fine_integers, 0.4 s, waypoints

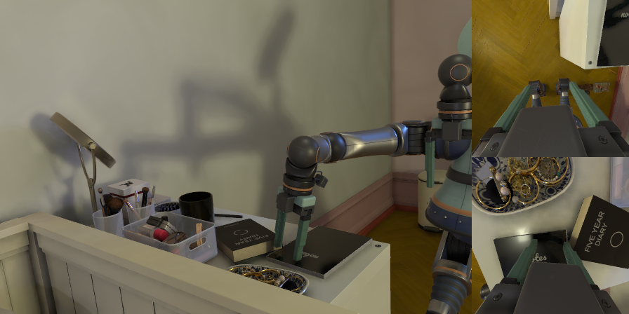R 597 -328 33, 9 -19 -98, -24 -96 16, 54. L 410 -33 168, 0 0 -100, 0 -100 0, 80. Camera 1313 174 440, -73 -65 -21, -65 76 -9
59736,-32834,3274,29391,-3540,1636,5398,40979,-3284,16836,31408,30,11,8000

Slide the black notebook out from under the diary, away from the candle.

58982,-33033,2635,29518,-3180,1347,5398,40973,-3278,16818,31405,35,11,8000
